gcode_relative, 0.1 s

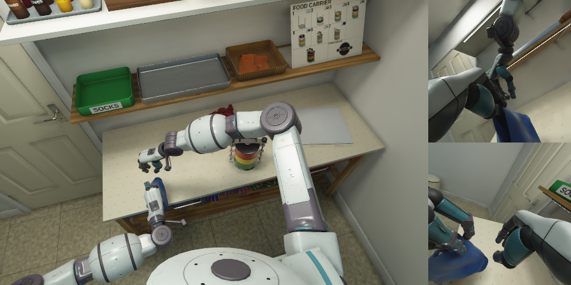R 700 179 997, 2 12 -99, 43 89 11, 22, tips 21 37 153, 30 79 155, 5 79 155. L 600 182 998, 78 11 -62, -61 -8 -79, 0, tips 15 -49 153, 33 -55 152, 5 -66 156. Base. Camera 49 21 2036, 56 -14 -81, -27 -96 -2

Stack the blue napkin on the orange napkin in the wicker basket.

T1 G91 G1 X-0.5 Y-0.5 Z-2.2 A0.1 B0.9 C1.3 S39.9
T1 M100 (thumb) -0.2 -3.2 0.1
T1 M100 (index) 0.1 2.9 0.1
T1 M100 (middle) 0.0 3.2 0.2
